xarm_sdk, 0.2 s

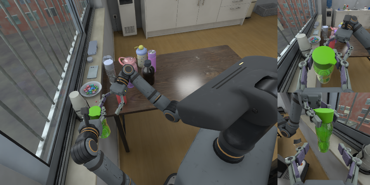R 552 -14 259, -16 92 -35, 98 17 0, 90. L 547 51 319, 66 -67 -34, -71 -70 0, 54. Camera 104 240 865, 47 -51 -72, -79 -60 -8
right.set_servo_cartesian([551.9, -14.4, 259.4, -179.2, -69.7, 99.3])
right.set_gripper_position(723)
left.set_servo_cartesian([547.1, 51.5, 319.4, 180.0, -69.8, -45.2])
left.set_gripper_position(436)

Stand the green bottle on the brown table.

right.set_servo_cartesian([547.2, 10.6, 249.4, -179.2, -69.7, 99.3])
left.set_servo_cartesian([546.9, 51.3, 319.6, 180.0, -69.8, -45.0])
left.set_gripper_position(362)
